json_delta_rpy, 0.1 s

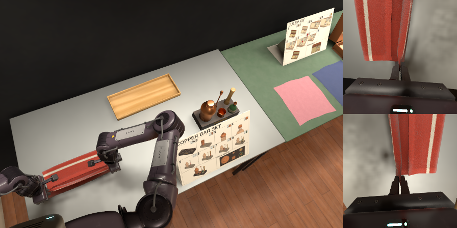R 413 -148 67, 6 0 -100, 100 1 6, 5. L 412 181 66, 5 0 -100, -100 -1 -5, 4. Base. Camera 13 -199 1260, 41 -25 -88, -42 -91 6

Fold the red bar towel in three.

{"right": {"position": {"x": 20.7, "y": 0.3, "z": -1.8}, "grip": 0.02}, "left": {"position": {"x": 21.7, "y": 0.1, "z": -2.4}, "grip": 0.00}}
